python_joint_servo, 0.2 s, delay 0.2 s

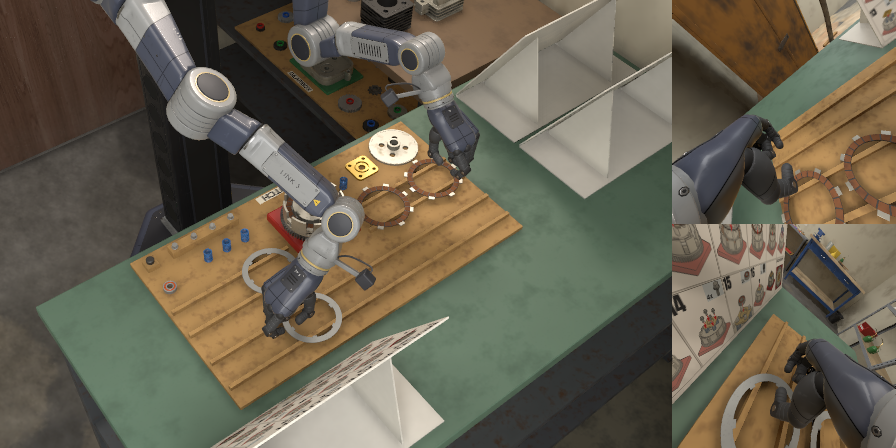R joints -4 68 -110 16 66 -82 123, 620 -217 24, 0 -5 -100, 0 -100 5, 13, tips 17 27 107, 18 66 107, 6 44 74, -10 40 66, -21 39 59. L joints -11 17 18 94 1 -70 -8, 547 218 103, 7 0 -100, -100 0 -7, 14, tips 18 -27 107, 17 -67 108, 7 -44 74, -10 -40 66, -22 -39 60. Torso joints 633. Base. Camera 1306 -699 1303, -49 42 -76, 61 79 3
right.servo_j([-0.078, 1.183, -1.924, 0.274, 1.155, -1.428, 2.141])
right.gripper.move(0.013)
right.move_thumb(0.017, 0.027, 0.107)
right.move_index(0.018, 0.066, 0.107)
right.move_middle(0.006, 0.044, 0.074)
right.move_ring(-0.010, 0.040, 0.066)
right.move_little(-0.021, 0.039, 0.059)
left.servo_j([-0.185, 0.292, 0.312, 1.648, 0.011, -1.217, -0.147])
left.gripper.move(0.014)
left.move_thumb(0.018, -0.027, 0.107)
left.move_index(0.017, -0.067, 0.108)
left.move_middle(0.007, -0.044, 0.074)
left.move_ring(-0.010, -0.040, 0.066)
left.move_little(-0.022, -0.039, 0.060)
torso.move(0.633)
base.move(0.000, 0.000, 0.000)

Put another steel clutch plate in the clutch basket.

right.servo_j([-0.135, 1.146, -1.907, 0.162, 1.160, -1.391, 2.102])
right.gripper.move(0.012)
right.move_thumb(0.017, 0.029, 0.107)
right.move_index(0.018, 0.064, 0.108)
right.move_middle(0.007, 0.044, 0.073)
right.move_little(-0.021, 0.040, 0.059)
left.gripper.move(0.013)
left.move_middle(0.007, -0.043, 0.073)
left.move_ring(-0.010, -0.041, 0.066)
left.move_little(-0.021, -0.039, 0.060)
